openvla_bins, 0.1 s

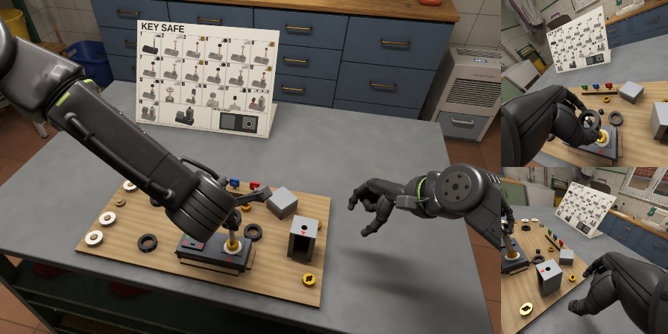R 198 93 623, -40 72 57, -19 -67 71, 30, tips 13 10 105, 13 69 105, 6 36 62, -8 34 56, -18 33 50. L -38 89 621, 28 61 74, 39 63 -67, 22, tips 13 -16 104, 13 -62 105, 6 -38 53, -8 -35 47, -18 -35 43. Base. Camera 638, -1 -73 -69

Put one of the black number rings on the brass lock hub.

128 128 128 128 128 128 93 128 128 128 128 128 128 128 128 128 128 128 128 128 128 128 128 136 136 128 128 128 19 128 128 128 128 128 128 128 128 128 128 128 128 128 128 128 128 128 128
